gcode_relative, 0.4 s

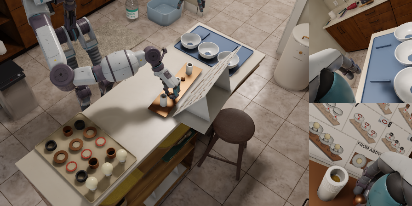R 757 155 42, -2 2 -100, 99 16 -1, 15, tips 18 41 152, 34 76 154, 9 76 153. L 382 612 195, 0 0 -100, -70 -71 0, 119, tips 22 14 152, 34 -130 153, 9 -130 155. Camera 1557 -551 1267, -50 38 -78, 60 80 0

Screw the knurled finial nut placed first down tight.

T1 G91 G1 X0.7 Y-0.3 Z-0.2 A0.0 B0.0 C-26.7 S17.5
T1 M100 (thumb) -2.6 -12.6 4.0
T1 M100 (index) -0.2 5.0 1.0
T1 M100 (middle) 0.6 6.9 1.9
T2 G91 G1 X0.2 Y-0.2 Z0.0
